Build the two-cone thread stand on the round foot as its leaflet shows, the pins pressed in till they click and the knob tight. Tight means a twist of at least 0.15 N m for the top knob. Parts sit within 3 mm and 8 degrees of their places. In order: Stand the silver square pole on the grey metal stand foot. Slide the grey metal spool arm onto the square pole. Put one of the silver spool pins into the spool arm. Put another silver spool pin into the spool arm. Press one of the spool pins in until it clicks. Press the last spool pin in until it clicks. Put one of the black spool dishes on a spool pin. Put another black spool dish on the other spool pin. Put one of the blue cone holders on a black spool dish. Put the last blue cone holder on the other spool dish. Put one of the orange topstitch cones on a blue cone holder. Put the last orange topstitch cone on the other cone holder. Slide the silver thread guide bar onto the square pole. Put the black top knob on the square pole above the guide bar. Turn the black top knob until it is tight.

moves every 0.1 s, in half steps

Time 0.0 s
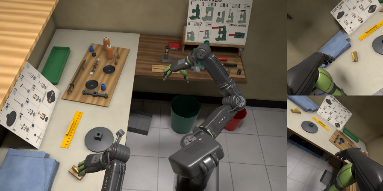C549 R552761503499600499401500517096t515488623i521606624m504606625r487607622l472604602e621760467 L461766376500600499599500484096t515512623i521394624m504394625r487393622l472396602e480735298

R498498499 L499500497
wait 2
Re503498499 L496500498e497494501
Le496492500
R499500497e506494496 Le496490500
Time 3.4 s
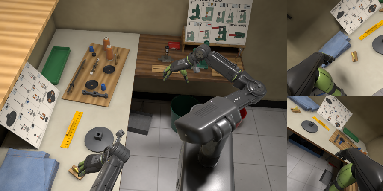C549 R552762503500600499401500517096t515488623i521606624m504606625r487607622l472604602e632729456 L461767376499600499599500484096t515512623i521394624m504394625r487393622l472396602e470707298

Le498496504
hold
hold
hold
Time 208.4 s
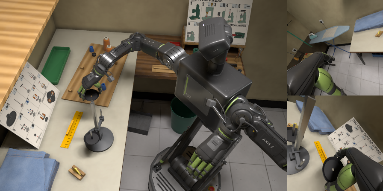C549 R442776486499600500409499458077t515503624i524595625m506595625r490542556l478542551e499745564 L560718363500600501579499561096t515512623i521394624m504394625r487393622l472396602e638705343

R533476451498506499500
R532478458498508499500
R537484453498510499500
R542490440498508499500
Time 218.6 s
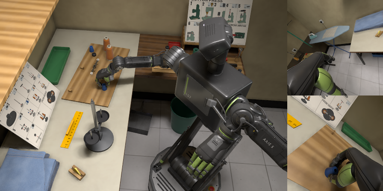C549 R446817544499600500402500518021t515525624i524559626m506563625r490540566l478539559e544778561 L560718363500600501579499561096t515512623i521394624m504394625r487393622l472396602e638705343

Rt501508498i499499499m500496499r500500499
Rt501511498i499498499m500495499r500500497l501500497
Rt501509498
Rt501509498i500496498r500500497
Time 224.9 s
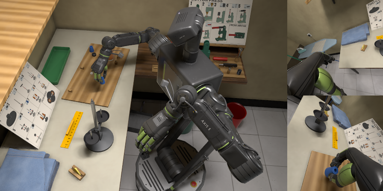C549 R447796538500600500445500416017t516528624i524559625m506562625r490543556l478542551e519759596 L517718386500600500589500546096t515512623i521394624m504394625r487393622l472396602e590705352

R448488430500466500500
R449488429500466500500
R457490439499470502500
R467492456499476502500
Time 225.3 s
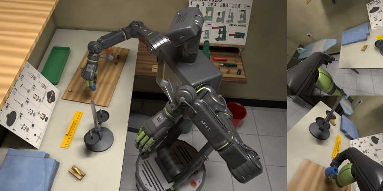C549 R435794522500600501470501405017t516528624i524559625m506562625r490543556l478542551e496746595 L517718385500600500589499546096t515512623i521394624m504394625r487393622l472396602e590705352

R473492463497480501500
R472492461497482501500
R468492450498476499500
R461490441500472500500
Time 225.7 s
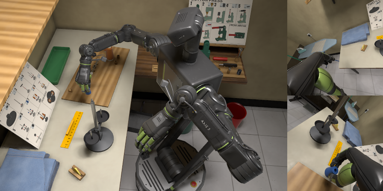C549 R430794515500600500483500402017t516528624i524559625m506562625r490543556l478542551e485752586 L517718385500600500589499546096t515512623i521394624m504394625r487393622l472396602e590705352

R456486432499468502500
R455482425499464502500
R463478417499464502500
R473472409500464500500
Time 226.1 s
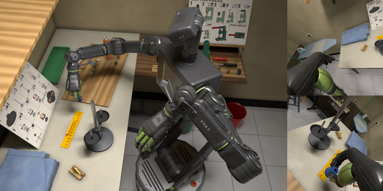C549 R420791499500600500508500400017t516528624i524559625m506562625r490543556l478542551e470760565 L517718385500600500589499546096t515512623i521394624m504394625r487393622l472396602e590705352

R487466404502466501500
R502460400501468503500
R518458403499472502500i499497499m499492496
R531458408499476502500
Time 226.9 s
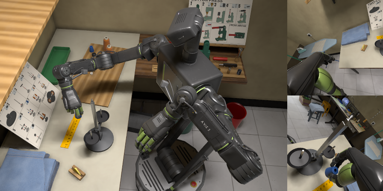C549 R429774457499600500547501412017t516528624i524559625m506561625r490543556l478542551e456755530 L517718385500600501589499546096t515512623i521394624m504394625r487393622l472396602e590705352

R561454424500490500500
R562454425500490500500
R558470430498490499500
R551494435498490499500
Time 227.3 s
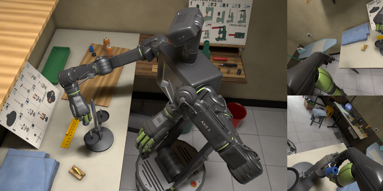C549 R443765440499600501554501416017t516528624i524559625m506561625r490543556l478542551e456753517 L517718385500600501589499546096t515512623i521394624m504394625r487393622l472396602e590705352

R536516455
R517532481498498499500
R504528500
R502512505t499512497i499496499m500493497
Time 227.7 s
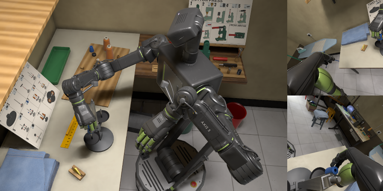C549 R448770434500600500556500417017t516528624i524559625m506561625r490543556l478542551e458755513 L517718385500600501589499546096t515512623i521394624m504394625r487393622l472396602e590705352

R500500504499500502500
R501498503
hold
R500500504
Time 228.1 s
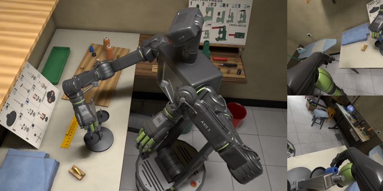C549 R448771434499600500556500417017t516528624i524559625m506561625r490543556l478542551e458756513 L517718385500600501589499546096t515512623i521394624m504394625r487393622l472396602e590705352

R499502508501500498500
R498504510502500496500
R496504509503500497500
R497504507
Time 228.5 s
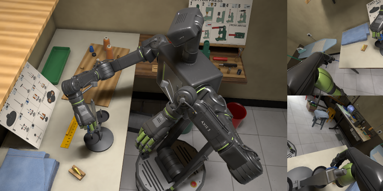C549 R447772435501600502556501417017t516528624i524559625m506561625r490543556l478542551e458756514 L517718385500600501589499546096t515512623i521394624m504394625r487393622l472396602e590705352

R500504504
R500506504
R501508503
R501508503
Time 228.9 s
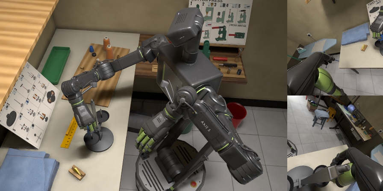C549 R447774436501600502556501417017t516528624i524559625m506561625r490543556l478542551e458756514 L517718385500600501589499546096t515512623i521394624m504394625r487393622l472396602e590705352

R501508503
R501508503
R501508503t498512497
R500504504
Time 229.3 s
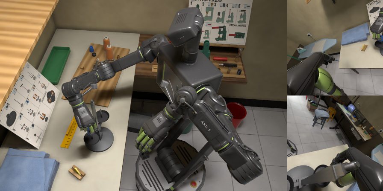C549 R447776435501600502556501417017t516528624i524559625m506561625r490543556l478542551e458757514 L517718385500600501589499546096t515512623i521394624m504394625r487393622l472396602e590705352

hold
R503498503
hold
R501498503
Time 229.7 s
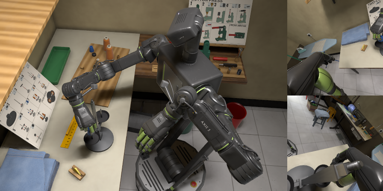C549 R447777436501600502556501417017t515528624i524559625m506562625r490543556l478542551e459758514 L517718385500600501589499546096t515512623i521394624m504394625r487393622l472396602e590705352

hold
hold
R502496505
hold
R500498504
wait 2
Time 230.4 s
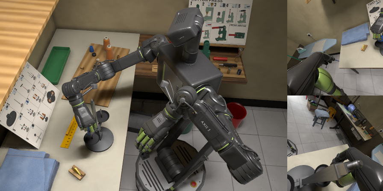C549 R447776436501600502556501417017t515528624i524559625m506562625r490543556l478542551e458758515 L517718385500600501589499546096t515512623i521394624m504394625r487393622l472396602e590705352

R501520503
R501542503
R500552504501500498500
R498548504t501512497m500493497
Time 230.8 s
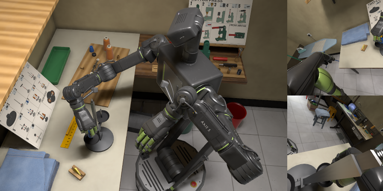C549 R446783436501600502556501417017t515528624i524559625m506562625r490543556l478542551e460761516 L517718385500600501589499546096t515512623i521394624m504394625r487393622l472396602e590705352

R499540502
R501526503t501509498i499497499m500495498
R503512503t500503500i500499500m500498500
Rt499499500i500501500m500501500
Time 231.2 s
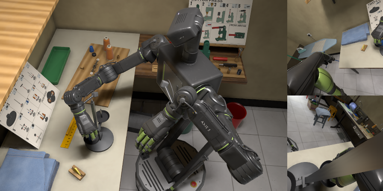C549 R446791436502600502556501417018t515527625i524559625m506562625r490543556l478542551e461764516 L517718385500600501589499546096t515512623i521394624m504394625r487393622l472396602e590705352

Rt499497500i500503500m500503500
Rt500495500i500505500m500505500
Rt500492500i500512500m500509500r500498503l500498504
Rt500496500r500499503l500499503
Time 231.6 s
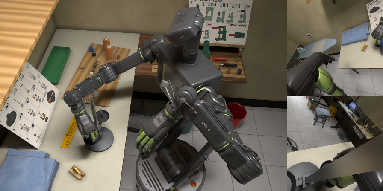C549 R446791436502600502556501417030t515522625i524565625m506568625r490543557l478541552e461764516 L517718385500600501589499546096t515512623i521394624m504394625r487393622l472396602e590705352

Rt500499500r500498506l501498506
Rr500499504l500500503
Rl500500503
Rr500500502l500500502
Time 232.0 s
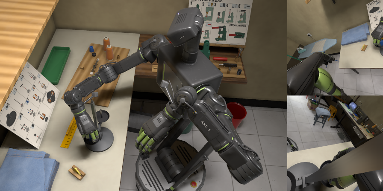C549 R446791436502600502556501417037t515521625i524572625m506572625r490541563l478540558e461764516 L517718385500600501589499546096t515512623i521394624m504394625r487393622l472396602e590705352

Rr500500502
Rr500500502
Rr500500502l501500501
hold
R501494503
R501474503
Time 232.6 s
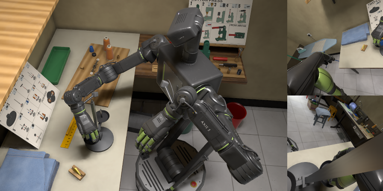C549 R446790436502600502556501417036t515521625i524572625m506572625r490541566l479540559e461764516 L517718385500600501589499546096t515512623i521394624m504394625r487393622l472396602e590705352

R499448502
R494426508498502499500
R481418518498506499500i500501500m500501500
R454444538500514500500
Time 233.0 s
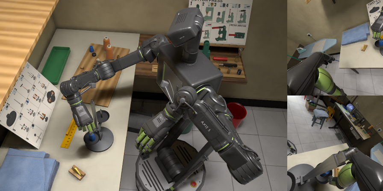C549 R444776437502600501555500416037t515521625i524572625m506573625r490541566l479540559e458758516 L517718385500600501589499546096t515512623i521394624m504394625r487393622l472396602e590705352

R429478560500522500500
R418500570499526497500
R417506572498528499500
R420510574500528500500
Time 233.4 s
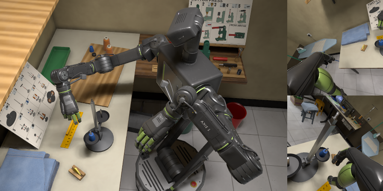C549 R427774451503600500538499408037t515521625i524573625m506573625r490541566l479540559e456755525 L517718385500600501589499546096t515512623i521394624m504394625r487393622l472396602e590705352

R428510577500530500500
R437510586500532500500
R448512595500534500500e508500570
R464514600500536500500e516504580
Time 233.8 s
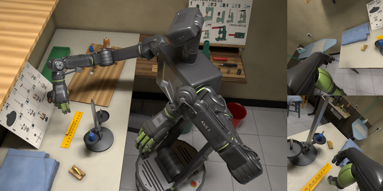C549 R411778471504600500511499401037t515521625i524573625m506573625r490541566l479540559e457755538 L517718385500600501589499546096t515512623i521394624m504394625r487393622l472396602e590705352

R474514605500536500500
R489514607500536500500
R498514607500536500500
R504514607498536499500
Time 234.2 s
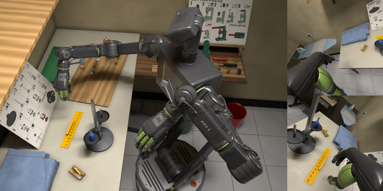C549 R408781494504600498484499401037t515521625i524573625m506573625r490541566l479540559e464757558 L517718385500600501589499546096t515512623i521394624m504394625r487393622l472396602e590705352

R507514606498536499500
R508516609500538500500
R509516607500538500500
R508516609498536499500
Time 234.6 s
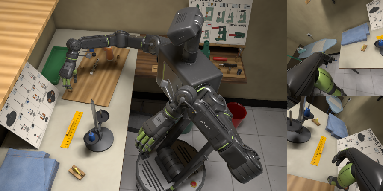C549 R409784515503600496459498409037t515521625i524573625m506573625r490541566l479540559e477754578 L517718385500600501589499546096t515512623i521394624m504394625r487393622l472396602e590705352

R509514605498534499500
R508512589501530498500e549440562
R507510576501526498500e539430550
R506510569500524500500e536452536
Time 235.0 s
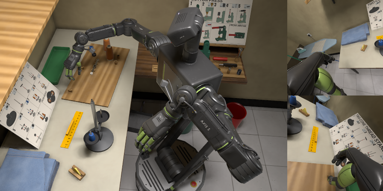C549 R410788535503600495439498421037t515521625i524573625m506573625r490541566l479540559e488742592 L517718386500600501589499546096t515512623i521394624m504394625r487393622l472396602e590705352

R508510570500524500500e541504521
R509512581501528498500e547540513
R509514592501530498500
R509514601501534498500
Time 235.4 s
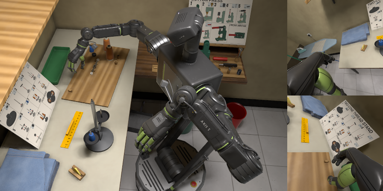C549 R411791554502600493423497437037t515521625i524573625m506573625r490541566l479540559e498747595 L517718385500600501589499546096t515512623i521394624m504394625r487393622l472396602e590705352

R511516606501536498500
R512516609501538498500
R510516608501538498500
R509516607501538498500
